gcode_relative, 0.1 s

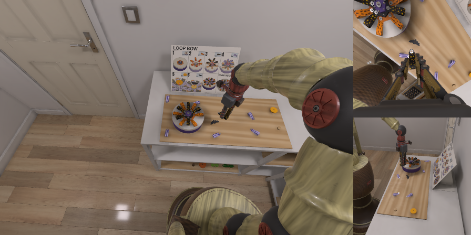R 518 126 169, 1 -1 -100, 89 -46 1, 17. Base. Camera 40 216 851, 48 17 -86, 34 -94 0

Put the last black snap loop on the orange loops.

G91 G1 X-3.2 Y23.4 Z-1.6 A-0.1 B0.3 C2.3 S11.5
